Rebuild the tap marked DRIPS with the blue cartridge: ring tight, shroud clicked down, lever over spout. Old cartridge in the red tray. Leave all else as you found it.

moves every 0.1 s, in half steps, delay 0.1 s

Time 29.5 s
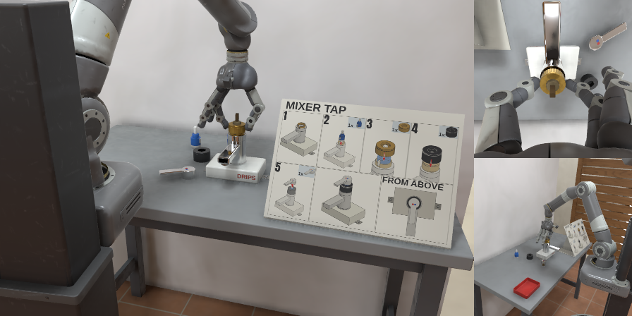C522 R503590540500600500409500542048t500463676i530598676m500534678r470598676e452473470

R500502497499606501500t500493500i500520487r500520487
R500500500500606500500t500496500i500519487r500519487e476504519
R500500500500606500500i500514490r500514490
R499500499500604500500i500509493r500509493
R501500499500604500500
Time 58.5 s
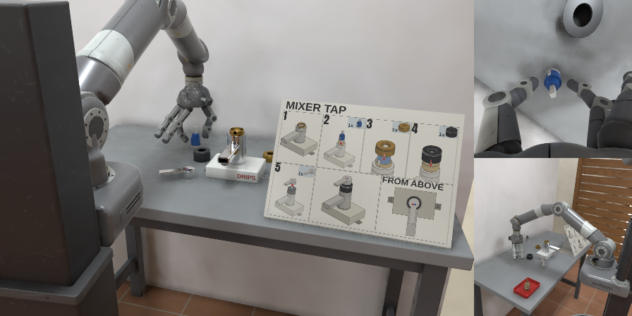C522 R467618596500600500417500445054t500460676i530625657m500538678r470625657e453508506

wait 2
Rt500504500m500496500
Rt500512500m500488500
Rm500488500
Rt500512500m500488500
Rt500503500i500500501m500495499r500500501
Rt500515495i500496504m500477491r500495504
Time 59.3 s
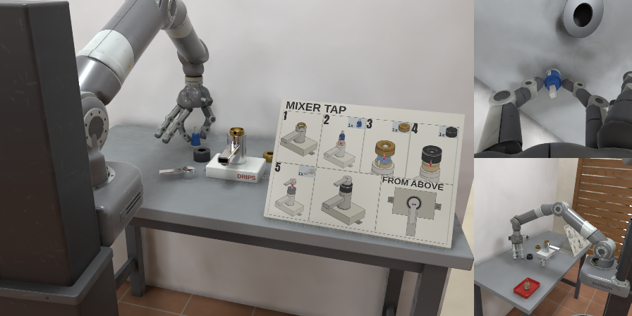C522 R467618596500600500417500445033t500471676i530625657m500527678r470625657e453508506

Rt500528488i500493506m500458478r500493506
Rt500537482i500493506m500448468r500490508
R500496500i500492506m500450470r500493505
R500478500i500492506m500449469r500496503
R501454496500502500500i500492506r500498501
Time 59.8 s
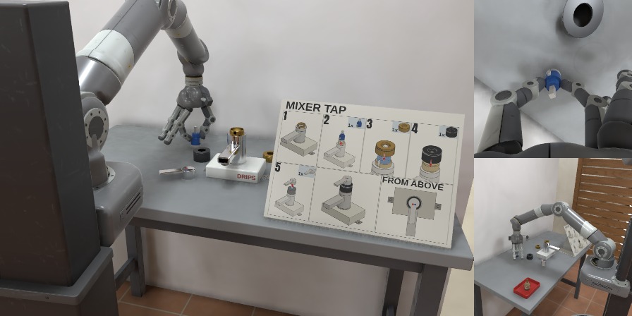C522 R467618596500600500417500445027t500473675i530618663m500524677r470611668e453508506

R514432477500514500500i500492505
R529422456500528500500i500492505r500501499
R543430433500544500500i500492505
R550444417499554501500i500492505
R556450412499558501500i500492504r500504497
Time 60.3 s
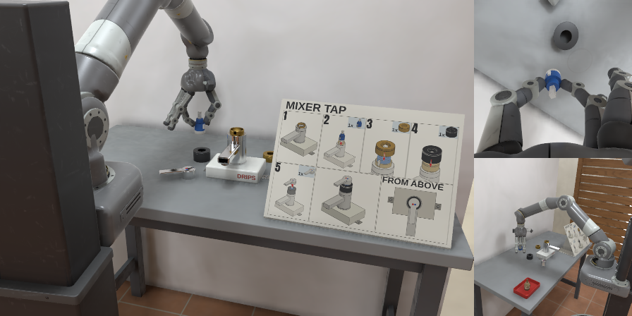C522 R473601587500600501407501463027t500473675i530606671m500524677r470604673e453495497

R558452412499560501500e492442442
R558452412497560500500
R556452412497558500500i500496502
R557454410497558500500
R557454410499558501500
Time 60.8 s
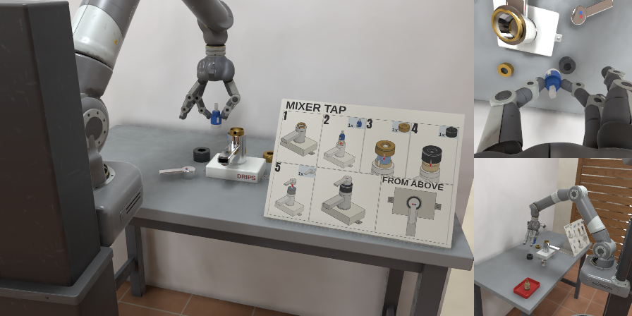C522 R488588562500600501402500518027t500473675i530597675m500524677r470602674e451478479

R556454415499558501500
R551460422497552500500
R535484447497536500500
R517508474499518499500
R506514491499506499500
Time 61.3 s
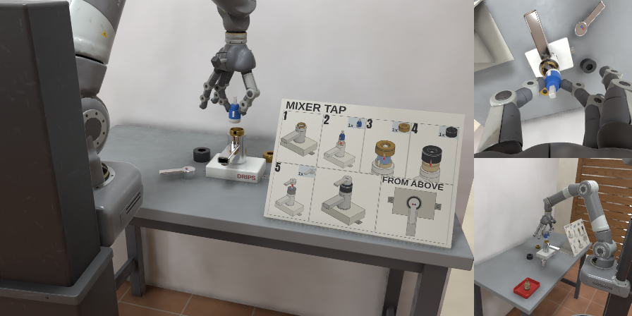C522 R502578541500600501422499562027t500473675i530595677m500524677r470602674e450470466

R500506497
R501502499
hold
hold
hold
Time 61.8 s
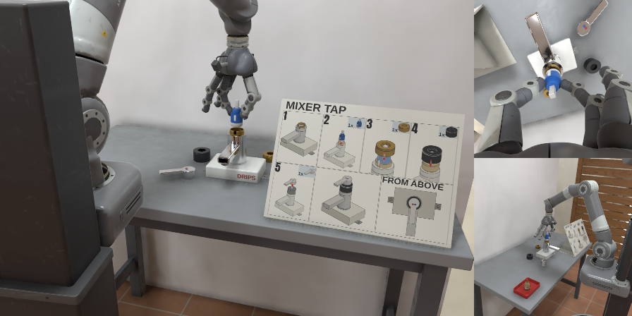C522 R503580540500600500423500564027t500473675i530595677m500524677r470602674e450470466

R500510500500502500500
R501522501
R501528501
R503524500
R500522500
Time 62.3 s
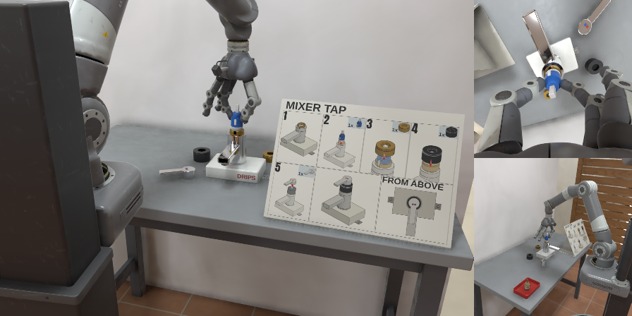C522 R503584540500600500424500565027t500473675i530595677m500524677r470602674e451471468

R500522500
R500522500
R500518500
R500510500
hold
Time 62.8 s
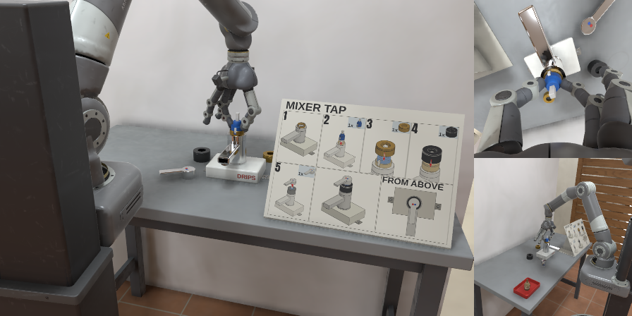C522 R503590540500600500424500565027t500473675i530595677m500524677r470602674e452473470

hold
Rt500519493m500471489r500503498
R500502500t500501500m500499500r500501500
R500500500t500498500m500501500
R500498500t500497500m500502500
R500482500t500496500m500502500
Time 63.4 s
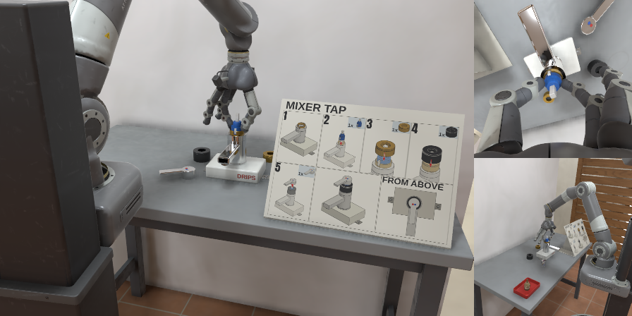C522 R503590540500600500424500565031t500472675i530595677m500526678r470601674e452473470

R501468501t500492500i500509496m500508500r500507496
R507464507t500483500i500517491m500517500r500513491
R517476520500502500500i500518489m500516500r500511492
R537510539499504501500t500489500i500515490r500510493
R556544557499506501500i500513491r500511491
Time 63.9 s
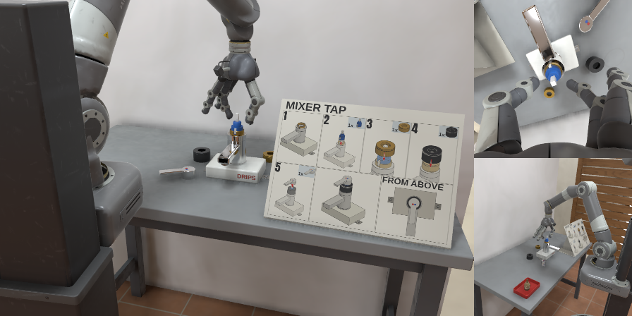C522 R505583542500600500424500565058t500459675i530608670m500540678r470611668e452473469

R566560567500506500500t500497501i500512491r500510492
R569560567501506499500m500501501
R567560566501506499500
R563566564501504499500i500503497r500504496
R553576555501504499500
